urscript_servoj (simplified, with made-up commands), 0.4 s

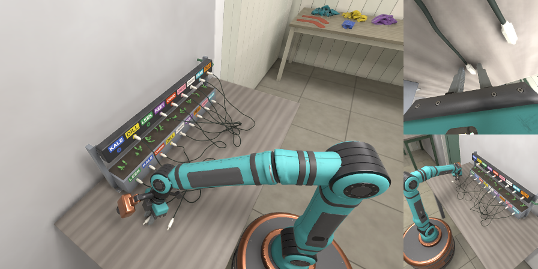R joints -38 0 114 26 48 -59, 523 451 15, 7 47 -88, -99 14 0, 28. Camera 128 497 833, 53 -45 -72, -66 -75 -2
servoj([-0.6642, 0.0043, 1.9875, 0.4556, 0.8353, -1.0218])
rq_move(190)

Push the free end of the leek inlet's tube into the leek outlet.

servoj([-0.6641, 0.0044, 1.9873, 0.4579, 0.8354, -1.0229])
rq_move(254)
